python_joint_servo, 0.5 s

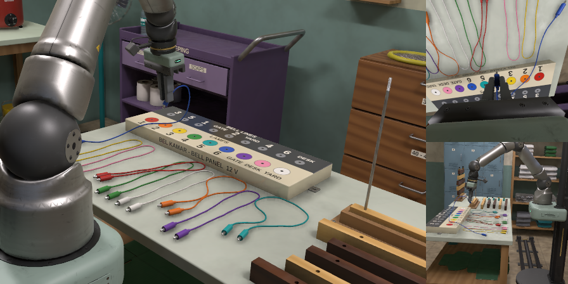R joints -29 39 3 83 -7 53 40, 576 298 175, 12 -1 -99, 9 100 0, 11. Torso joints 510. Camera -323 -643 573, 70 60 -37, 67 -74 6
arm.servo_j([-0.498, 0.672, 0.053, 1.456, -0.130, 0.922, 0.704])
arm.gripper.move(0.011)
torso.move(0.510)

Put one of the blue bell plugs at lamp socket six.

arm.servo_j([-0.443, 0.595, -0.052, 1.710, -0.310, 0.428, 0.611])
arm.gripper.move(0.000)
